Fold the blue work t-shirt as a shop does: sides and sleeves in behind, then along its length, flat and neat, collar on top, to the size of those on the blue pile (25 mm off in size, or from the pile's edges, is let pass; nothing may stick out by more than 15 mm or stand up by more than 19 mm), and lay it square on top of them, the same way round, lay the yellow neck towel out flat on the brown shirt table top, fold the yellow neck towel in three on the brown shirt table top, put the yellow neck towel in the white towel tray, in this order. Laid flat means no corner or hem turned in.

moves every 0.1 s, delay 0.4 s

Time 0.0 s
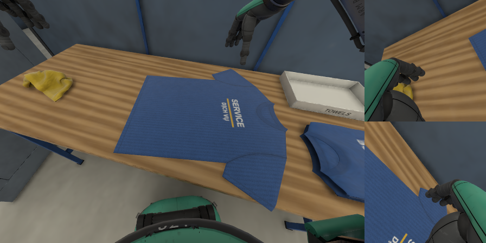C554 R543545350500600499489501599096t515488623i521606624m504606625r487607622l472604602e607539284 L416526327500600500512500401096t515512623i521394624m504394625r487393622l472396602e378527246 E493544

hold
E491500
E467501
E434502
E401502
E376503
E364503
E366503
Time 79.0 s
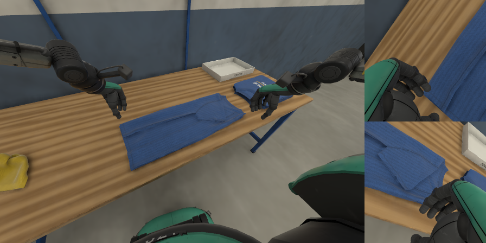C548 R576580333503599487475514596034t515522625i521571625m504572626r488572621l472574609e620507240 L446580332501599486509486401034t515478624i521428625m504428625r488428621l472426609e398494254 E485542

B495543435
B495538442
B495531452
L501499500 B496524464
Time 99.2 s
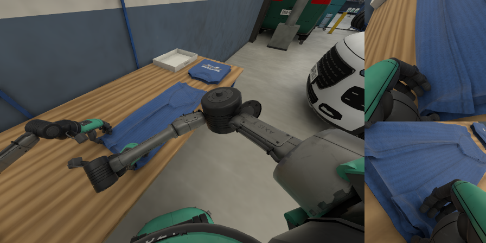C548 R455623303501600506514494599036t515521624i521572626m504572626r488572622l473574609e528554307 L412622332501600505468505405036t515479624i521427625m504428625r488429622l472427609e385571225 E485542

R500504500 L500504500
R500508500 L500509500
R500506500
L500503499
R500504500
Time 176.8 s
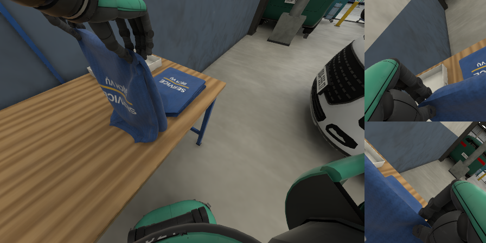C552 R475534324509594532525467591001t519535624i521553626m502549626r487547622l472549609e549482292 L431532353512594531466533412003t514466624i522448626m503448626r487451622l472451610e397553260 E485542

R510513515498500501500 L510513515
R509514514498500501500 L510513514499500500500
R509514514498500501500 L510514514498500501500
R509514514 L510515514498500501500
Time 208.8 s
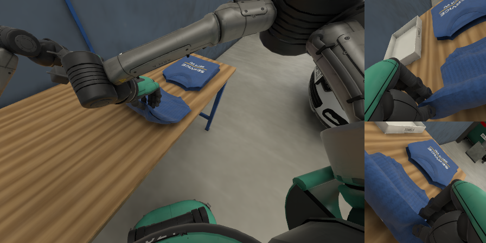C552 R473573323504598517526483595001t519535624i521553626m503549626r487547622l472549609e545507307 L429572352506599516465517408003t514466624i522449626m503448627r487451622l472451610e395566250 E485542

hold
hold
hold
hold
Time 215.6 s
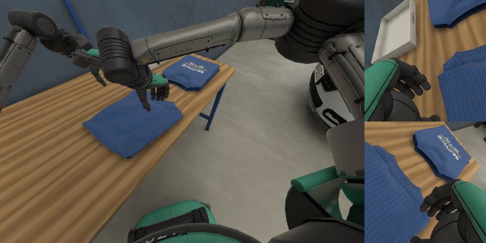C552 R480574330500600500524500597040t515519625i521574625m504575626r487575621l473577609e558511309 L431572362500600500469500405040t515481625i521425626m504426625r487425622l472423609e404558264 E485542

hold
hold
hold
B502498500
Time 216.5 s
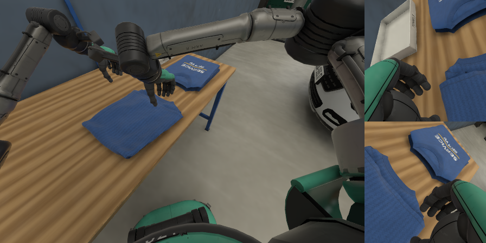C551 R482574333500600500524500597040t515519625i521574625m504575626r487575621l473577609e561512311 L433572365500600500469500405040t515481625i521425626m504426625r487425622l472423609e407556269 E485542

B514489499
hold
hold
hold
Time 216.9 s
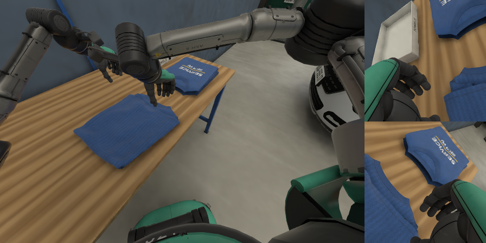C552 R482574333500600500524500597040t515519625i521574625m504575626r487575621l473577609e561511309 L433573365500600500469500405040t515481625i521425626m504426625r487425622l472423609e407556267 E485542

hold
L501501502
hold
hold
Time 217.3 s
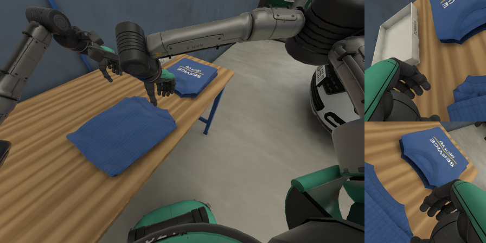C551 R482574333500600500524500597040t515519625i521574625m504575626r487575621l473577609e561512310 L433572365500600500469500405040t515481625i521425626m504426625r487425622l472423609e407556267 E485542

hold
hold
hold
R503504500500501500500t500501500m500499500r500498500l500498500 L500504501500501500500t500499500i500501500r500502500l500502500
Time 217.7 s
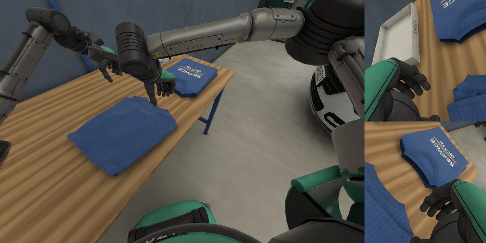C552 R482574333500600500524500597040t515519625i521574625m504575626r487575621l473577609e561512309 L433573365500600500469500405040t515481625i521425626m504426625r487425622l472423609e407556267 E485542

R506508499500503500500t500506499i500497499m500498499 L500508503500502500500t500494499i500504499m500501500
R510513499499505500500t500502500i500498500m500498500 L500513504499503500500t500498500i500502500m500502500
R513517499499506500500t500506499i500497500m500498500 L501517505499504500500t500494499i500504499
R515521499499507501500t500499500i500500501m500499500 L501521506499505501500t500501500i500499500
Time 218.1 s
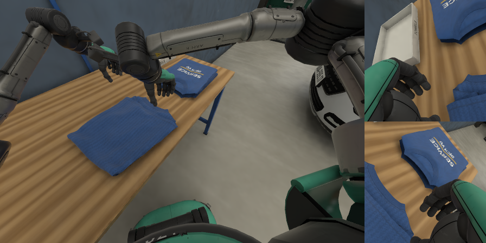C552 R482574333500600500524500597040t515519625i521574625m504575626r487575621l473577609e561512309 L433572365500600500469500405040t515481625i521425626m504426625r487425622l472423609e407556267 E485542

R516523499499509501500 L500523507499505501500i500499500
R517523499499509500500 L500524507499505500500
R517523499499508500500 L500523507499505500500
R516521499499508500500 L500521507499504501500
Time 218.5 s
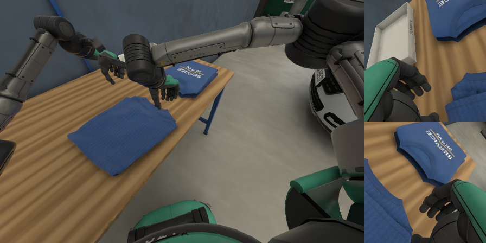C552 R487580333500600499532501595033t515524624i521572625m504572625r487573621l472575609e564515310 L433579367500600499464499407033t515476624i521429625m504427625r487427622l472425609e409558268 E485542

R514519499499507500500 L501518506500504501500
R511515499499505500500 L500515505500503500500
R508510499500504500500 L500511503500502500500
R504505499
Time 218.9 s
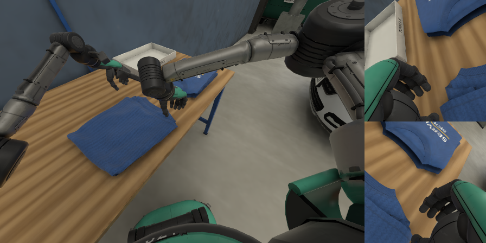C552 R494590332499600498543503590035t515522624i521573626m504572625r487573621l472575609e567520310 L433589370499600497457497410035t515478624i521427625m504428625r487427622l472425609e413559270 E485542

L500501500500501500500
R500500500
hold
hold
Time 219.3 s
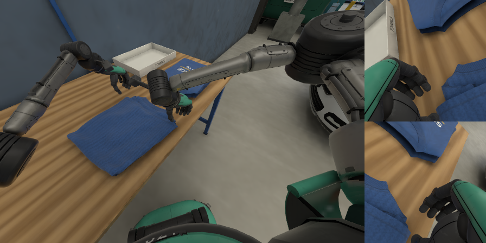C552 R498596332498600497550503587035t515522624i521573626m504572625r487573621l472575609e568522311 L433595372498600497454496412035t515478624i521427625m504428625r487427622l472425609e415559271 E485542

hold
R500502500 L499503500
R500506499 L499506500
R500511499 L499510499
R499514499 L499513499
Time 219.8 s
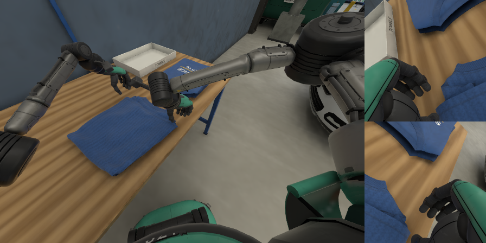C552 R498597332498600497550503587035t515522624i521573626m504572625r487573621l472575609e568522311 L433595372498600497453496412035t515478624i521427625m504428625r487427622l472425609e415559271 E485542

R499516499 L499517499
R500517499 L499518499
R501517499 L499517499
R500515499 L499515500
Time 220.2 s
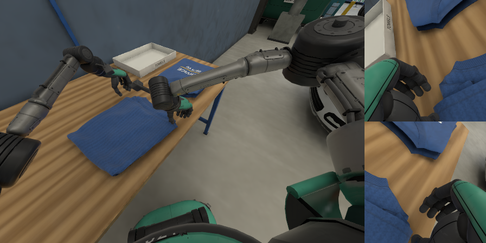C552 R498601332499600497550503587035t515522624i521573626m504572625r487573621l472575609e567524311 L432599372498600497453496412035t515478624i521427625m504428625r487427622l472425609e415560271 E485542

R500512499 L499512500
R500508499 L499508499
R500504499 L499504499
hold
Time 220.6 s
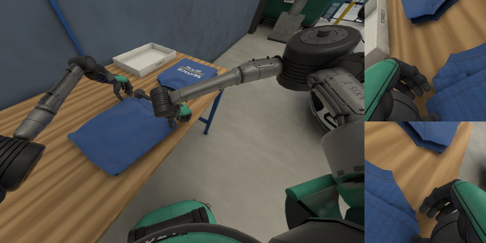C552 R498608331499600497550503587035t515522624i521573626m504572625r487573621l472575609e566528312 L432607372498600497453496412035t515478624i521427625m504428625r487427622l472425609e416563270 E485542

R500502500 Lt500501501
Ri500499499 Lt500502501
Rt500499501
hold
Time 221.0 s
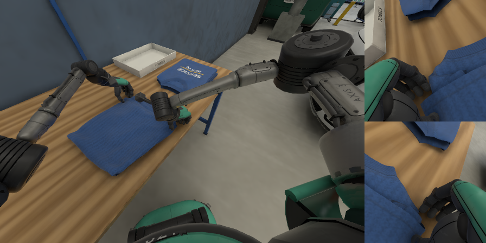C551 R498610331498600498550503587036t515522624i521573626m504572625r487573621l472575609e565529312 L431608372498600497453496412035t515477624i521427625m504428625r487427622l472425609e417563270 E485542

R500502500
Lt500503500
Rt501498500
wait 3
R499503499499500500500t501502500i500499500m500498500r500498500l500498500 Lt500499500i500502500m500502500r500503500l500503500
Rt500504500i500497500m500495500r500495500l500495500 L498502499499500500500t500496500i500504500m500505500r500505500l500505500
R499502498499500500500t500504500 L498502498499500501500i500504500r500505500l500505500
R499502498499500501500i500496500m500495500r500495500l500495500 L499502498499500501500t500497500i500504500m500505500r500505500l500505500
R499502499499500501500t500504500i500497500m500495500r500495500l500495500 Lt500497500i500504500m500505500r500505500l500505500
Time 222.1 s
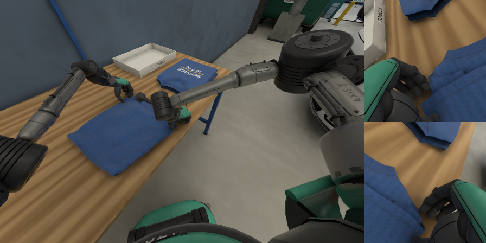C551 R498610331498600497550504587035t515522624i521572625m504572625r487573621l472575609e565529312 L432608372498600497453496412036t515478624i521427625m504428625r487427622l472425609e417563270 E485542

R499502499i500497500m500495500r500495500l500495500 L499502499498500500500t500497500i500504500m500505500r500505500l500505500
R499503498499500500500t501504500i500496500m500495500r500495500l500495500 L499502499498500501500t500497500i500505500m500505500r500505500l500506500
R499503498498500500500t501504500m500495500r500495500l500495500 L499502499t500496500i500505500m500505500r500505500l501506500
R499503498498500501500t501504500i500496500m500495500r500495500l500494500 L499502499499500501500i500505500m500505500r500505500l501506500
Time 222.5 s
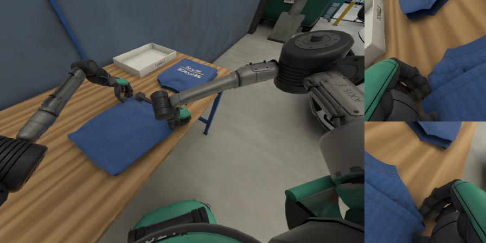C551 R498610331497600495550506586027t514525624i521569625m504566625r487567621l472569609e566529312 L431608371497600495453495412027t515475624i521432625m504433625r487434622l472431609e416563270 E485542

R499503498498500501500t501505500i500496500m500495500r500495500l500494500 L498502498t500496500i500505500m500505500r500505500l500506500
Ri500495500m500495500r500495500l500494500 L499502499499500500500t500496500i500505500m500505500r500505500l500505500
R499503498498500500500t500505500i500495500m500495500r500495500l500494500 L499502499498500500500t500495500i500505500m500505500r500505500l500505500
Rt500505500i500494500m500495500r500495500l501494500 L499502499t500495500i500506500m500505500r500505500l500506500
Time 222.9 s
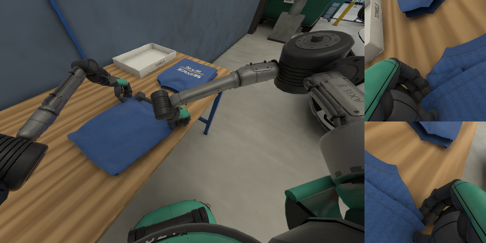C551 R497610330496600494550507586020t514528624i521567625m504560625r487561621l472563609e566529312 L431608371496600494453493412018t515472624i521438625m504440625r487440622l472438609e417563271 E485542

R499503498498500501500t500505500i500494500m500495500r500495500l501494500 L499502499499500501500t500495500i500506500m500505500r500505500l500506500
Rt500506500i500494500m500495500r500495500l501495500 L499502499t500494500i500506500m500505500r500506500l500505500
Rt500506500i500494500m500495500r500495500 Lt500493500i500507499m500506500
R500503499t500507500i500494500 Lt500492499i500507498
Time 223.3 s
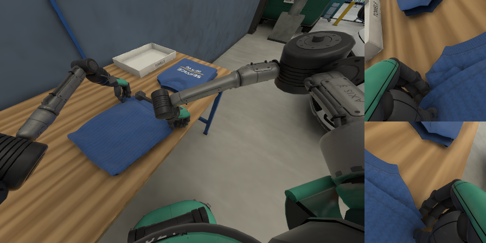C551 R497610330495600493550508586011t515533625i521563626m504554625r487554622l472555609e566529312 L430608370496600491453490412009t515468624i521443626m504445625r487446622l472445609e417562271 E485542

Rt500508499i500493499 Lt501480493i499512495m501506497
Rt500504499i500492499 Lt504464484i497519491m501510494
Ri500492499 Lt506453474i496525487m502514492
Ri500492498
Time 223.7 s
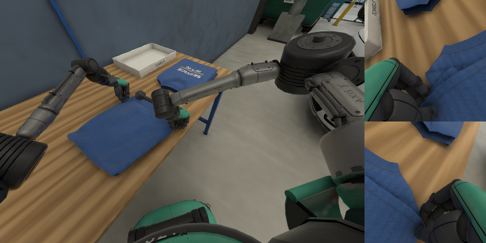C551 R497610330494600492550510586002t515536625i521557626m504549626r487548622l473549610e566529312 L430608370495599491453490412003t515467626i521448626m504450626r487452622l472451610e417562271 E485542

Rt501516495i499492497m501494497
Rt503532487i498485493m501490495
Rt506545475i497478488m502487492
Rt507545474i496476488m501488493
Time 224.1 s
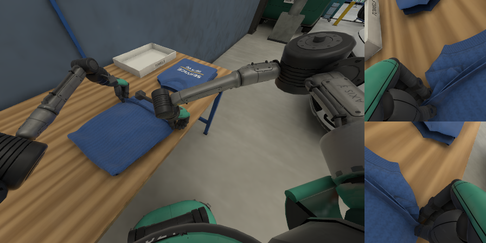C551 R497610330494599492550510586000t515536626i522553626m504549627r487547622l473549610e567529312 L430608370495599491453490412000t515465625i522450626m503453626r487453622l472451610e417562271 E485542

Rt507541475
Ri496475487m502492495
Ri496474487
Rt507541475
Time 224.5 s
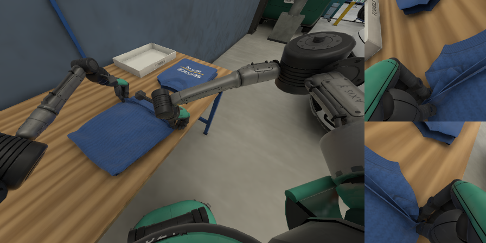C551 R496610329494599492550510586000t514543624i523553626m503544624r487547622l473549610e567529312 L430608370495599491453490412000t515464625i522450626m503452626r487453622l472451610e417562271 E485542

hold
hold
hold
hold
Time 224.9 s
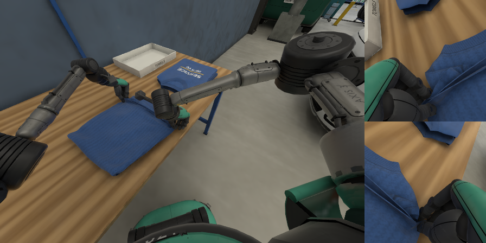C551 R496610329494599492550510586000t514544624i522553626m504543624r487547622l473549610e566529312 L430608370495599491453490412000t515464625i522450626m503452626r487453622l472451610e417562271 E485542

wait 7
R500498500500500499500 L499498499
R499493499 L499493498501500499500
R498486497502500499500 L497487497502500498500
R497481495503500498500 L497481495503500498500
R495479492503499498500 L496478492503500499500
R493478491503499498500 L495478491503500499500
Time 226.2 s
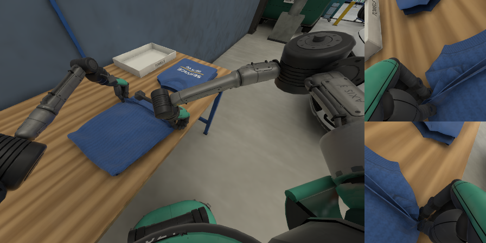C552 R496609329495600492550510586000t514545624i523554627m504543624r487547622l473549610e566529311 L430607369495600491453490412000t515464625i522450626m503452626r487453622l472451610e416562270 E485542

R493478490503498498500 L493479491503499498500
R493480489502498498500 L492480490502499498500e484498489
R491480488502498499500 L492481488502499498500
R490481486502497499500 L492480487502499498500
